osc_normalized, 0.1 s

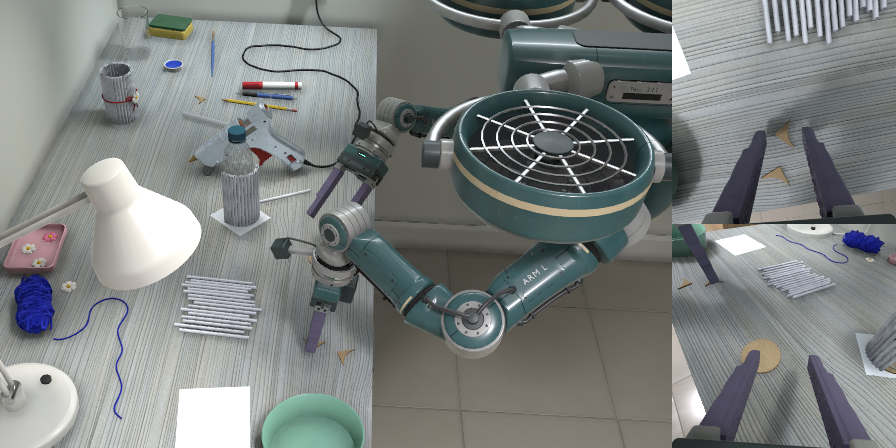R 410 -73 52, 51 64 -57, 78 -62 0, 52. L 414 188 27, 18 -2 -98, -11 -99 0, 38. Camera 372 1120 1014, 1 -77 -63, -100 -4 3

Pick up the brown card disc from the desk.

[-0.006, 0.047, -0.031, 0.002, 0.001, 0.014, -0.74, 0.000, 0.000, 0.000, 0.000, 0.000, 0.000, 0.05]
